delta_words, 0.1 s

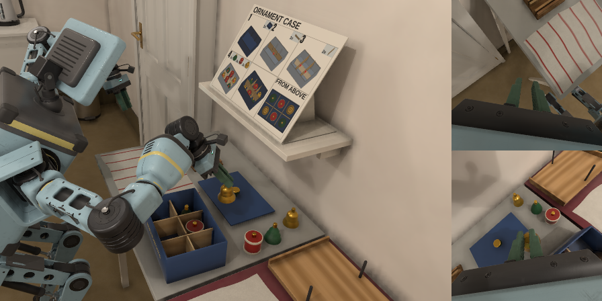R 51 633 866, 66 75 -1, -5 4 -100, 11. L -367 656 1381, 38 91 -18, -37 -3 -93, 22. Base. Camera 1587, 3 52 85, 100 -7 0

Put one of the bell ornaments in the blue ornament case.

R left 23 up 7 near 61 tipnear 1 cw 7 tipleft 2 close 11 L right 0
